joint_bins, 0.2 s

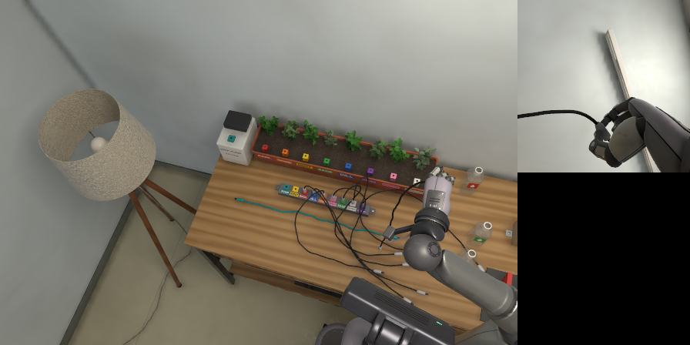R joints 158 27 95 87 75 94 -139, 400 -45 1542, 67 -28 -68, 74 18 65, 2, tips 15 28 90, 15 48 91, 6 38 53, -8 37 47. Torso joints 820. Base. Camera -76 79 2460, 38 27 -89, 32 -94 -15

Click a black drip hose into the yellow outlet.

128 128 128 128 128 128 128 1 128 128 128 128 128 128 128 128 128 128 128 128 128 128 128 128
